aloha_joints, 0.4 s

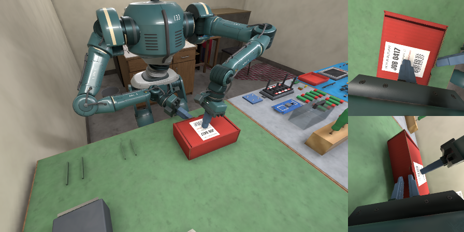R joints 40 34 -101 126 -38 -68 8, 353 10 857, 81 48 -33, 38 -1 93, 14. L joints 88 26 -102 99 87 -65 -19, 450 31 888, 5 -21 -98, -100 2 -6, 0. Torso joints 398. Base. Camera 823 -277 1330, -70 32 -64, 42 91 -1
[1.531, 0.460, -1.782, 1.726, 1.511, -1.132, -0.327, 0.00, 0.691, 0.593, -1.770, 2.192, -0.669, -1.182, 0.145, 0.13, 0.398, 0.000, 0.000, 0.000]

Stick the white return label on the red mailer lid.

[1.520, 0.488, -1.794, 1.836, 1.495, -1.137, -0.249, 0.00, 0.694, 0.589, -1.766, 2.189, -0.662, -1.184, 0.142, 0.13, 0.398, 0.000, 0.000, 0.000]
